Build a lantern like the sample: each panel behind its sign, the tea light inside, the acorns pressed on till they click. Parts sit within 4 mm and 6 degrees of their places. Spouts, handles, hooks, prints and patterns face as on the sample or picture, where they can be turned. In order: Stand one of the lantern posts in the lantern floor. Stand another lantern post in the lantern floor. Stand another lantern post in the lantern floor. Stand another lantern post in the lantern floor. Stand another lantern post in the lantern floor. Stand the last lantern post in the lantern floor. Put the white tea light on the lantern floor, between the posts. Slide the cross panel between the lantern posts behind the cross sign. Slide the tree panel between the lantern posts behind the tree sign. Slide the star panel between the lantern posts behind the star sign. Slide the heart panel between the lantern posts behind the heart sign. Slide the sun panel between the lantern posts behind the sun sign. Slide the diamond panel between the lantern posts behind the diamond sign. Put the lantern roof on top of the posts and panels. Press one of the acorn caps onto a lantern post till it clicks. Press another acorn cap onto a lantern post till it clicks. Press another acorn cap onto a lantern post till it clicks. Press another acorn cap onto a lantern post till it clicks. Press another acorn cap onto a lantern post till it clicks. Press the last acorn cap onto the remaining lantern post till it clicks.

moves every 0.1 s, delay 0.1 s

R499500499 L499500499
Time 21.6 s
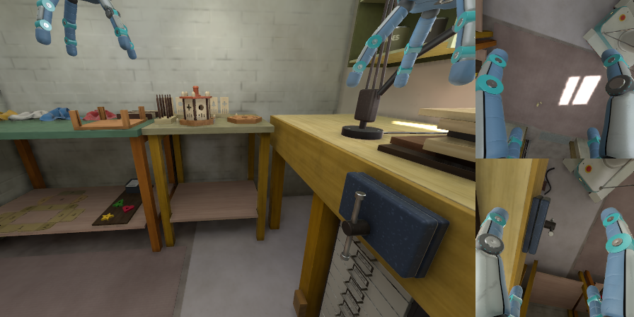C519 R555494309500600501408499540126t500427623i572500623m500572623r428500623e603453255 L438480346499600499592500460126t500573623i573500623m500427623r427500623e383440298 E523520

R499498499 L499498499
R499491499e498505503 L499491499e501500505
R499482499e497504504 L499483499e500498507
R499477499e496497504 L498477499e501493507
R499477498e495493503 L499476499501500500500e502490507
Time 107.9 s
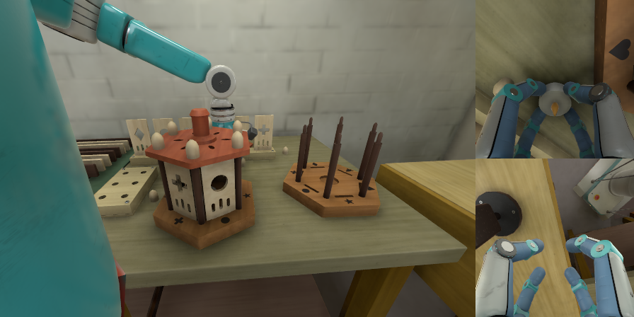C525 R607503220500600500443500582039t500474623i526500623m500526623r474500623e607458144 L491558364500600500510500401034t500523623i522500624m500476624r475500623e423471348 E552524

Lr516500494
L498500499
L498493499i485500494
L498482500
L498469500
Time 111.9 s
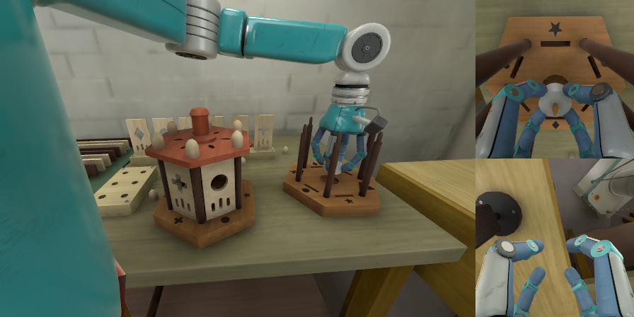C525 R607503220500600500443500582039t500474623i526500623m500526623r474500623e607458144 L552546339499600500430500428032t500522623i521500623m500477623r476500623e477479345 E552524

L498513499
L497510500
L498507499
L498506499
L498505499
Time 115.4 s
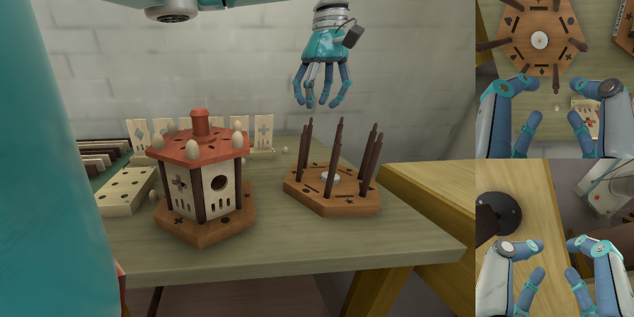C525 R607503220500600500443500582039t500474623i526500623m500526623r474500623e607458144 L542514355499600501431500427050t500532623i532500623m500468623r468500623e466464348 E552524

L468498543500499500500
L468500543
L469503542500499499500
L470509540e509507499
L476515531500499500500
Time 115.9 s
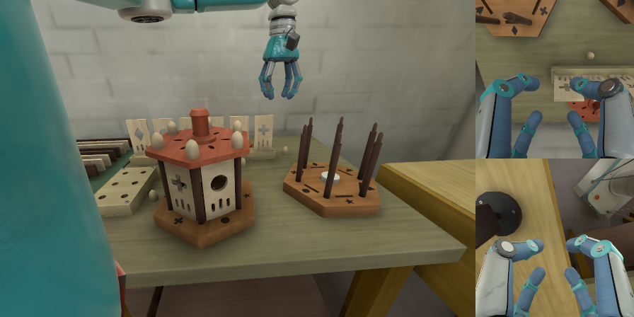C525 R607503220500600500443500582039t500474623i526500623m500526623r474500623e607458144 L526514380500600500433500426050t500532623i532500623m500468623r468500623e454463351 E552524

L486519516
L494518504
hold
hold
L499501498
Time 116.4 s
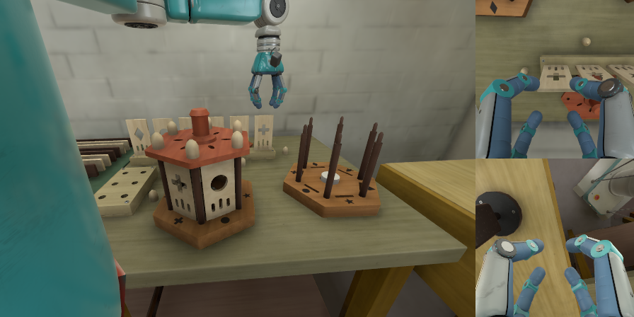C525 R607503220500600500443500582039t500474623i526500623m500526623r474500623e607458144 L521520387499600500433499426050t500532623i532500623m500468623r468500623e451466351 E552524

hold
L498506499t500496500i496500500m500505500r505500500
L497516499
L496522499t500496500i496500500r505500500
L496521500t500496500i496500500m500505500r505500500
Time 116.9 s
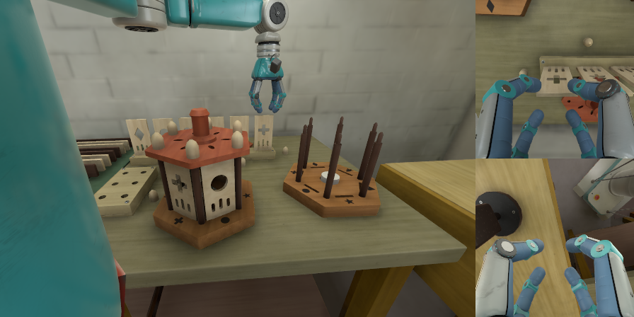C525 R607503220500600500443500582039t500474623i526500623m500526623r474500623e607458144 L521525387499600500433499426043t500529623i529500623m500472623r472500623e452467351 E552524

L496514500501499499500t500496500i496500500m500505500r505500500
L497507499t500496500i496500500m500505500r505500500
Lt500496500i496500500m500505500r505500500
Lt500496500i496500500m500505500r505500500
Lt500496500i496500500m500505500r505500500
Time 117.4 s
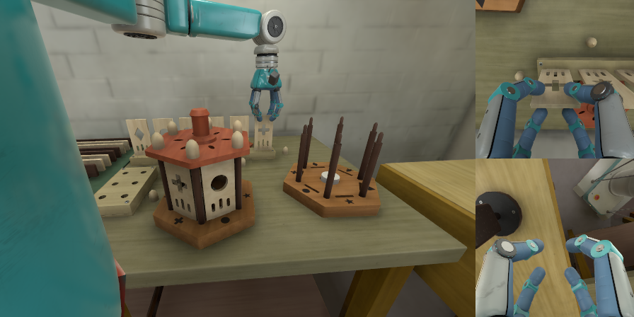C525 R607503220500600500443500582039t500474623i526500623m500526623r474500623e607458144 L521530387500600501434500425031t500523623i524500623m500479623r479500623e451470351 E552524

Lt500496500i496500500m500505500r505500500
Lt500496500i496500500m500505500r506500500
Lt500496500i496500500m500505500r506500500
Lt500496501i496500501m500505500r506500500
Lt500496501i496500501m500505500r506500500
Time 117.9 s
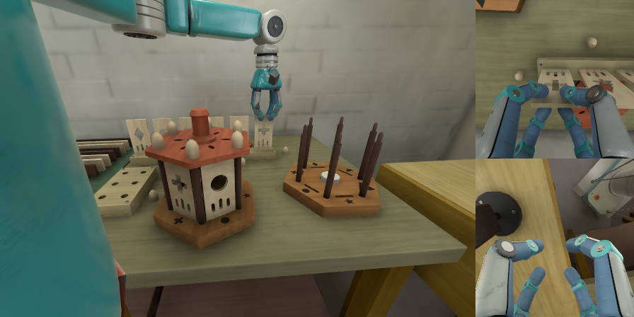C525 R607503220500600500443500582039t500474623i526500623m500526623r474500623e607458144 L521530387500600501434500425018t500517623i518500623m500485623r486500624e451470351 E552524

Lt500495500i495500500m500505500r506500500
Lt500494500i494500500m500506500r506500500
Lt500499499i493500499m500506499r501500499
Lt500495497i493500496m500507496r509500495
Lt500485491i481500488m500519487r522500485
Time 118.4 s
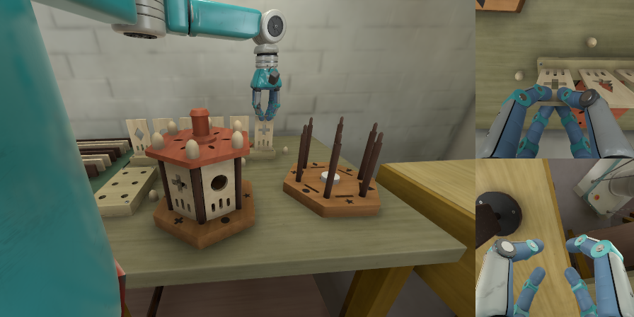C525 R607503220500600500443500582039t500474623i526500623m500526623r474500623e607458144 L521529387500600501434500425010t500513624i513500624m500490624r490500625e451470351 E552524

Lt500477485i471500478m500529476r532500475
L498496498t500476483i469500475m500531473r533500472
L498487498t500477484i470500476m500530475
L498478497500498499500r532500473
L498471496500495500500
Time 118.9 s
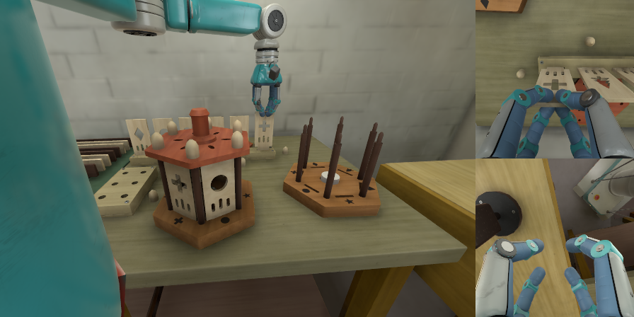C525 R607503220500600500443500582039t500474623i526500623m500526623r474500623e607458144 L521526387500600501434501425005t500511622i511500622m500492622r492500623e451469351 E552524

L500468492500490500500
L502470487499485499500e524489497
L504474482499483499500e524490497
L505476478500482500500e526496498
L507480475500482500500e526499498
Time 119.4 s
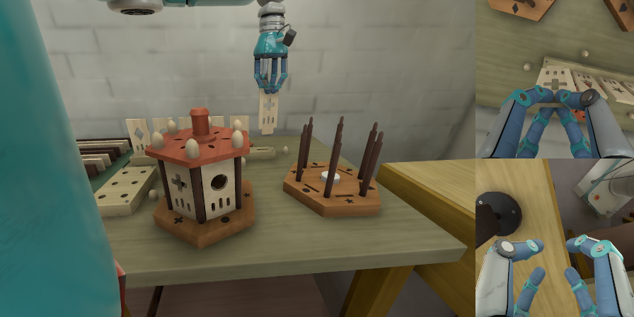C525 R607503220500600500443500582039t500474623i526500623m500526623r474500623e607458144 L523509381500600500454500411005t500511622i511500622m500492622r492500623e450461351 E552524

L508482474500482499500e526497498
L508483474500482499500
L507483473500482500500
L508485472499482500500
L509485471499482499500
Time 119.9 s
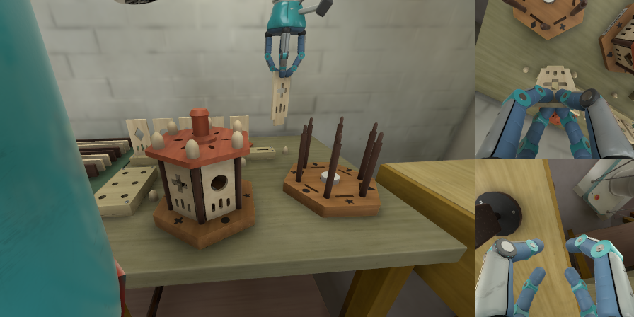C525 R607503220500600500443500582039t500474623i526500623m500526623r474500623e607458144 L528499367499600501487501401005t500511622i511500622m500492622r492500623e452457350 E552524

L509487471500482499500
L508488471500482500500
L508495472500483500500
L508504475500483499500
L505520482500487499500
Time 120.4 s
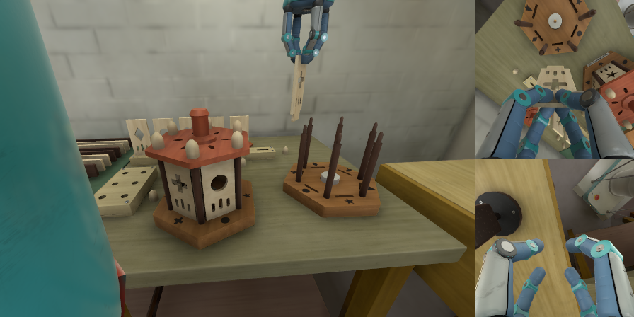C524 R607503220500600500443500582039t500474623i526500623m500526623r474500623e607458144 L534494352499600502520502402005t500511622i511500622m500492622r492500623e457454349 E552524

L501536492
L499546498e515521501
L498550500
L498543500m499530474
L498532500
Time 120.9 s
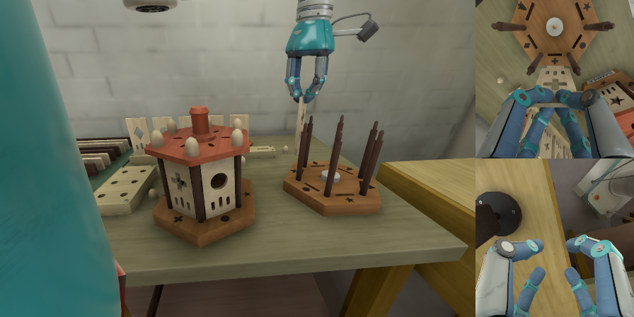C525 R607502220500600500443500582039t500474623i526500623m500526623r474500623e607458144 L535514349500600501528502404005t500511622i511500622m500492622r492500623e457460350 E552524

L498519499
L498508499
L498502499
hold
L498500499500499500500
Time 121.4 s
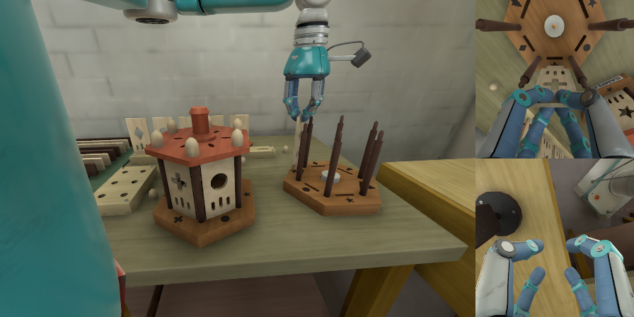C525 R607502220500600500443500582039t500474623i526500623m500526623r474500623e607458145 L535521349500600501528501404005t500511622i511500622m500492622r492500623e457464350 E552524

hold
Lm499530474
L499501499499500497500m499530474
L501503500497500494500m499530474
L498505501495500491500m499530474r532501473
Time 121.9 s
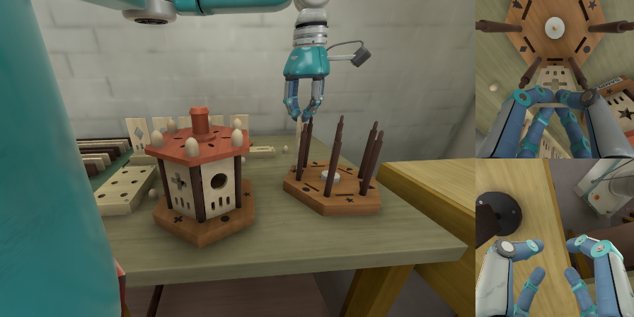C525 R607502220500600500443500582039t500474623i526500623m500526623r474500623e607458144 L535522349502600500528500404005t500511622i511500622m500492622r492500623e456464350 E552524

L494507503494500489500m499530474r532501473
L492509503495500491500m499530474r532501473
L494508502497500494500m499530474r532501473
L496506500i470501477m498530474
L497505499i470501477m498530474
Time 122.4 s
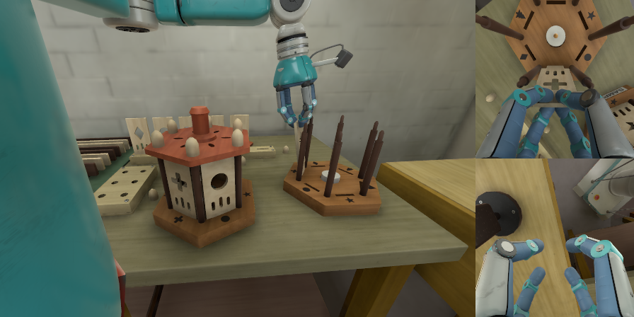C525 R607502220500600500443500582039t500474623i526500623m500526623r474500623e607458144 L534525350517598492528488405005t500511622i511500622m500492622r492500623e447467351 E552524

L496504500i470501477m498530474
L492503502i470501477m498530474r532501474
L493503502500500501500i470501477m498530474r532501474
L498501499501500503500i470501477m498530474r532501474
L505500495504499507500t499478485i470501477m498530474
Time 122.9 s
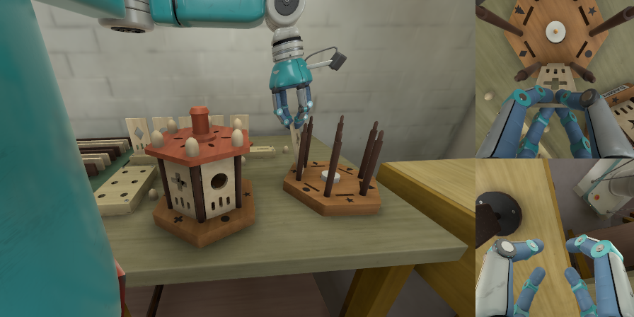C525 R607502220500600500443500582039t500474623i526500623m500526623r474500623e607458144 L532526351516598492528488405005t500510622i511500622m500492622r492500623e445468351 E552524

L514501491506499511500t499478485i470501477m498531474
L515505491506500512500t499478485i470501477m498531474r532501473
L511511493505500508500t499478485i470501477m498530474r532501473
L505511495503500504500t499478485i470501477m498530474r532501473
L500505498t499478485i470501477m498530474r532501473
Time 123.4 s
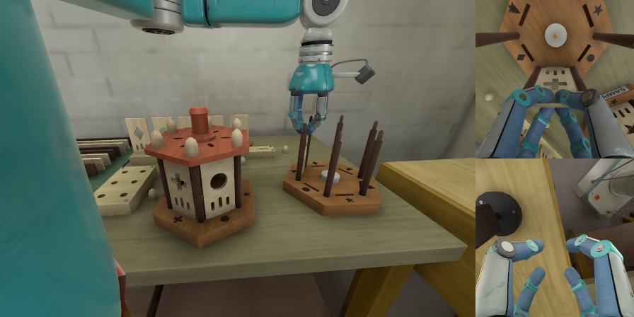C525 R607502220500600500443500582039t500474623i526500623m500526623r474500623e607458144 L538529348500600501529501404005t500511622i511500622m500492622r492500623e460468350 E552524

Lt499478485i470501477m498530474r532501473
Lt499478485i470501477m498530474r532501473
Lt499478485i470501477m498530474r532501473
Lt500488493i483501490m499517489r518501489
L498501499t500501500i499500500m500501500r501500500
Lt500502500i502500500m500499500r499500500
L498501499t500502500i503500500m500498500r498500500
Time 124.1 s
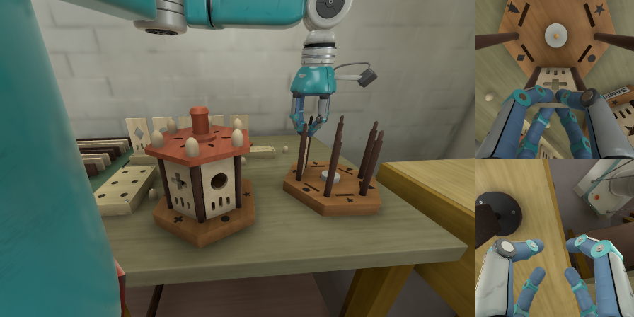C524 R607502220500600500443500582039t500474623i526500623m500526623r474500623e607458145 L538529348499600502529502404007t500512623i512500623m500492623r492500623e461469350 E552524

L498495498t500503499i503500499m500497499r497500499
L498484498t500507500i508500500m500490500r489500499
L498473499500501499500t500513500i514500500m500483500r483500499
L496467501500504500500t500510501i510500501m500486501r486500500
L491469507499508500500t500505500i505500500m500492500r492500500e511488497
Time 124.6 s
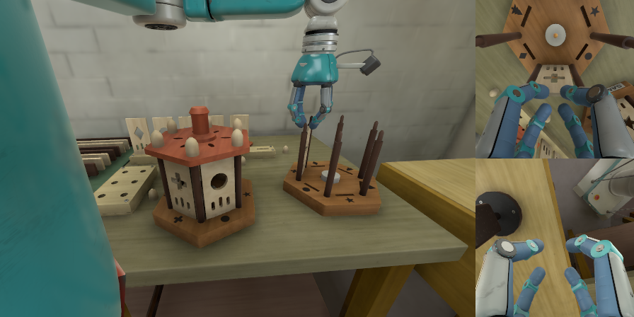C525 R607502220500600500443500582039t500474623i526500623m500526623r474500623e607458145 L538523348500600502528502404024t500520623i520500623m500483623r482500623e461466350 E552524

L483478515499513500500m500498500r498500500
L477487520500516500500t500499500i499500500
L475493522500517500500
L475497523500518500500
L475498524500518500500
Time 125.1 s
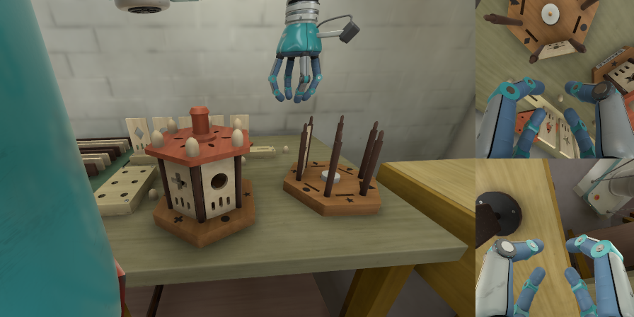C525 R607502220500600500443500582039t500474623i526500623m500526623r474500623e607458144 L530511356500600501504501400036t500525623i525500623m500475623r475500623e452460350 E552524

L474499524500517500500
L474500523500517500500
L475501523500518500500
L475501523500518500500
L475503523500517500500
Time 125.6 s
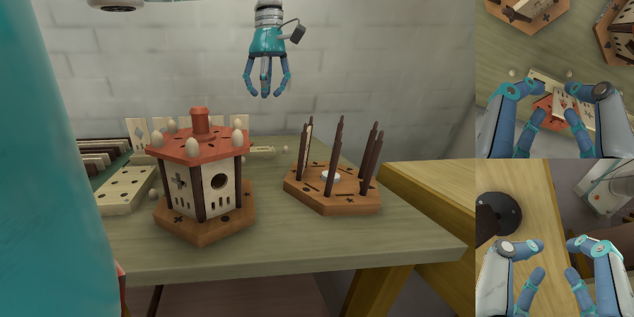C525 R607502220500600500443500582039t500474623i526500623m500526623r474500623e607458144 L517511370500600501471501404036t500525623i525500623m500475623r475500623e441460350 E552524

L475504523500517500500
L475507523500518500500e509505502
L476511522500518500500
L481515517500515500500
L489520509500510500500
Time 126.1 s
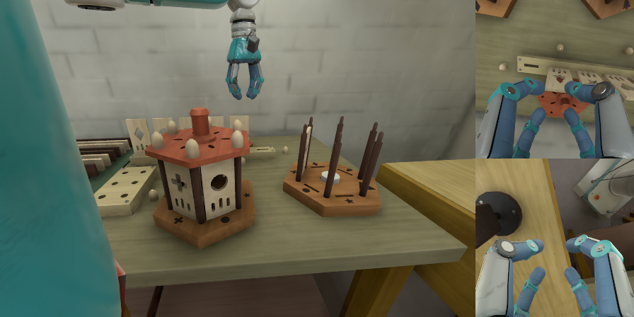C525 R607503220500600500443500582039t500474623i526500623m500526623r474500623e607458144 L505514383500600500441500419036t500525623i524500623m500475623r475500623e433460349 E552524

L495517503501505500500
hold
L498502499500501499500
hold
hold
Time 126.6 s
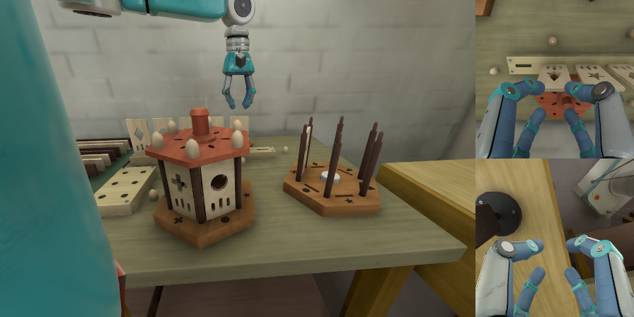C525 R607503220500600500443500582039t500474623i526500623m500526623r474500623e607458144 L502520386500600501433500426036t500525623i524500623m500475623r475500623e432462349 E552524

L499511500t500495500i495500500m500504500r504500500
L499521500
L498523500t500495500m500504500r504500500
L498519500t500495500i495500500m500505500r504500500
L498511500t500495500i495500500r504500500
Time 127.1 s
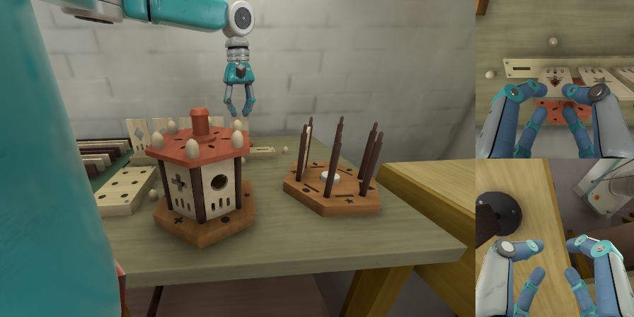C525 R607503220500600500443500582039t500474623i526500623m500526623r474500623e607458144 L502527386500600500433500426028t500520623i520500623m500478623r478500623e432464350 E552524

L498504499t500495500i495500500m500505500r504500500
Lt500495500i495500500m500505500r504500500
Lt500495500i495500500m500505500r504500500
Lt500495500i495500500m500505500r504500500
Lt500495500i495500500m500505500r504500500
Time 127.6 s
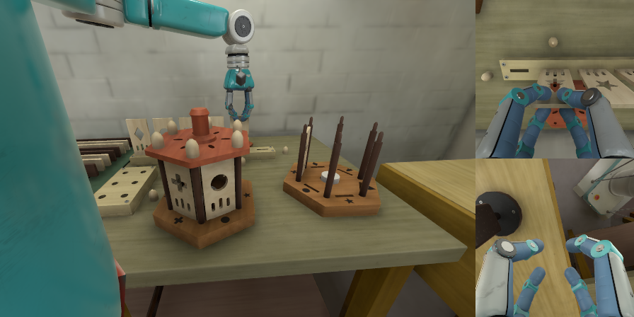C525 R607503220500600500443500582039t500474623i526500623m500526623r474500623e607458144 L502529386500600500433500426014t500512623i514500623m500485623r484500623e433466350 E552524

Lt500498500i495500500m500505500r505500500
Lt500500499i494500500m500500499r501500500
Lt500490494i487500492m500514492r512500493
L498500499t500481488i476500482m500526483r524500484
L498492499t500476483i469500472m500533473r532500475
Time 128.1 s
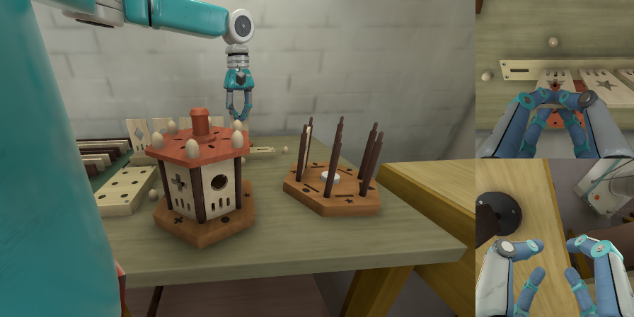C525 R607503220500600500443500582039t500474623i526500623m500526623r474500623e607458144 L502529386500600500433500426007t500508622i509500623m500488623r487500622e433465350 E552524

L499481499t500478484i470500474m500532475r530500477
L503468496500504500500
L508460493500509500500
L520461487500514500500
L531466481500517500500
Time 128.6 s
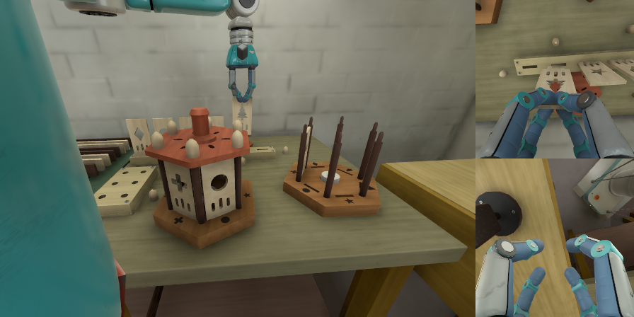C525 R607503220500600500443500582039t500474623i526500623m500526623r474500623e607458144 L506514385500600501426500432005t500507622i508500623m500489623r488500622e434461350 E552524

L538472477500518500500e555496503
L541476476500518500500
L542478475500518499500
L542481474500518499500
L542482474500518499500
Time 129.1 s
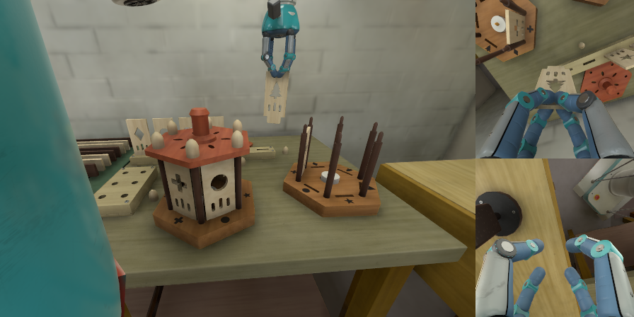C525 R607503220500600500443500582039t500474623i526500623m500526623r474500623e607458144 L528499372500600500408500461005t500507622i508500623m500489623r488500622e451457350 E552524

L542482474500518500500
L542482474500518500500
L542483473500519499500
L543487471500519499500
L543493469501520500500
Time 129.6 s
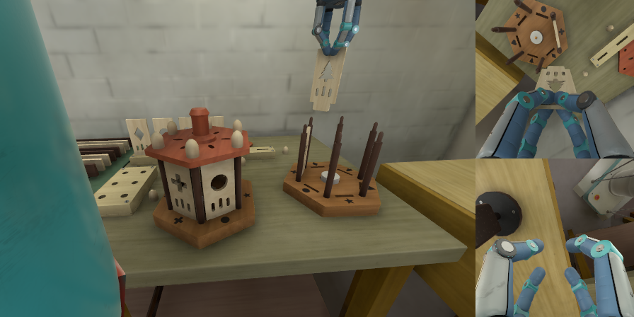C525 R607503220500600500443500582039t500474623i526500623m500526623r474500623e607458144 L553489358500600500400500496005t500507622i508500623m500489623r488500622e475454344 E552524

L539508470501520500500
L532524472501520500500
L517541481500514499500e535521479
L504551489500507499500e520525489
L497553493
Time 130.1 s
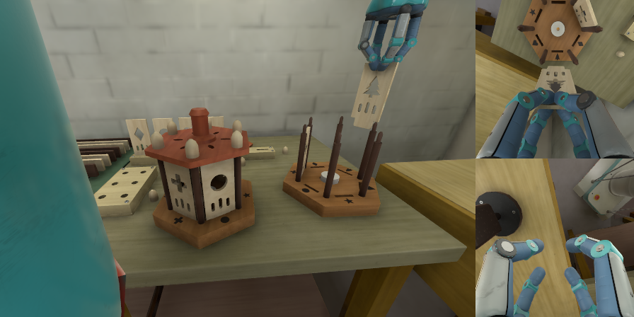C524 R607503220500600500443500582039t500474623i526500623m500526623r474500623e607458145 L570500349500600500403500523005t500507622i508500623m500489623r488500622e494456334 E552524

L497549492
L497539491
L497528491t500480486
L497515491
hold
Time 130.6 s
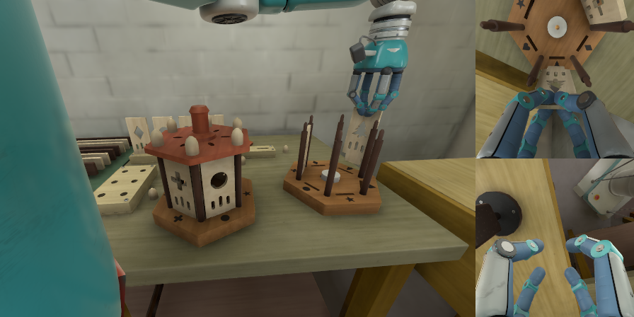C525 R607502220500600500443500582039t500474623i526500623m500526623r474500623e607458144 L570520349500600500403500523005t500507622i508500623m500489623r488500622e493467337 E552524

hold
hold
L494502490497503502500
L492504489494504505500
L496506486493506507500
L500506484495507506500
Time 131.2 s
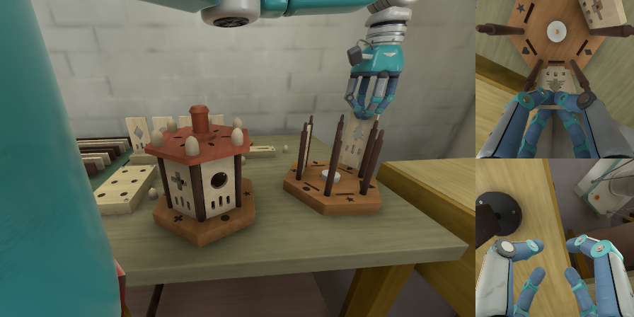C525 R607502220500600500443500582039t500474623i526500623m500526623r474500623e607458145 L569522350497600496403498523005t500507622i508500623m500489623r489500622e494468336 E552524

L499504482497506504500
L497501482499506502500
hold
hold
hold
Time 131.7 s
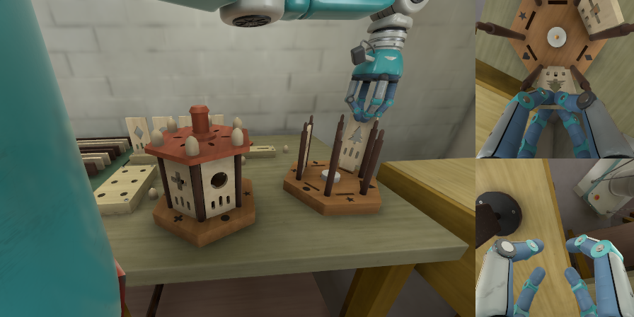C525 R607502220500600500443500582039t500474623i526500623m500526623r474500623e607458144 L570523350489599490403492523005t500507622i508500623m500489623r489500622e501469330 E552524

hold
hold
L495500483500505500500i470499473r529499477
L496500481500507500500
L496500478
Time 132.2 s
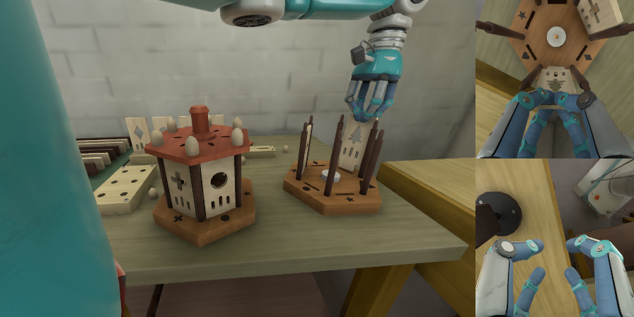C525 R607502220500600500443500582039t500474623i526500623m500526623r474500623e607458145 L569523351489599490403492522005t500507622i508500622m500489623r489500622e501469329 E552524

hold
hold
hold
hold
hold
L501500469502512497500
